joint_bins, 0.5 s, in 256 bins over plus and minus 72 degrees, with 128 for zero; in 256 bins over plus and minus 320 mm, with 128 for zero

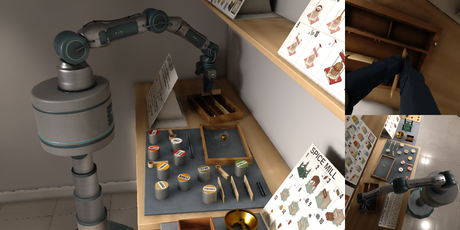R joints -26 76 50 5 55 11, 674 332 73, -6 4 -100, -21 98 6, 2. Torso joints 410. Base. Camera 326 -1532 847, 7 90 -43, 99 -10 -4

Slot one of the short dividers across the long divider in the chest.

128 130 127 128 126 128 0 128 128 128 128
